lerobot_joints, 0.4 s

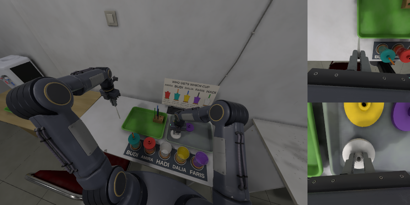R joints -19 62 -3 87 -26 40 29, 503 -35 43, 0 0 -100, 17 -98 0, 20. L joints 17 18 -2 83 -19 73 -19, 452 411 297, 0 0 -100, -9 -100 0, 6. Torso joints 527. Base. Camera 53 24 789, 69 19 -70, 27 -96 0
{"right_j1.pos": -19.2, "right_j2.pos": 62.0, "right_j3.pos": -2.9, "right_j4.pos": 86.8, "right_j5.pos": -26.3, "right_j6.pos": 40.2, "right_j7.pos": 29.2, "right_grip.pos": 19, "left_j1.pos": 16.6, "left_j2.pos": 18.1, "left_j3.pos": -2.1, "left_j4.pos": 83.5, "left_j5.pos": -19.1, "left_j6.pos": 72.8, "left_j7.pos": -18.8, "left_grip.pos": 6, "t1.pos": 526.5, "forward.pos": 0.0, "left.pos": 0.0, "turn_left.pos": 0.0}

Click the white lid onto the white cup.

{"right_j1.pos": -24.3, "right_j2.pos": 51.3, "right_j3.pos": -1.4, "right_j4.pos": 94.2, "right_j5.pos": -24.8, "right_j6.pos": 45.2, "right_j7.pos": 30.8, "right_grip.pos": 10, "left_j1.pos": 16.6, "left_j2.pos": 18.1, "left_j3.pos": -2.1, "left_j4.pos": 83.5, "left_j5.pos": -19.1, "left_j6.pos": 72.8, "left_j7.pos": -18.8, "left_grip.pos": 0, "t1.pos": 526.5, "forward.pos": -0.1, "left.pos": 0.0, "turn_left.pos": 0.0}
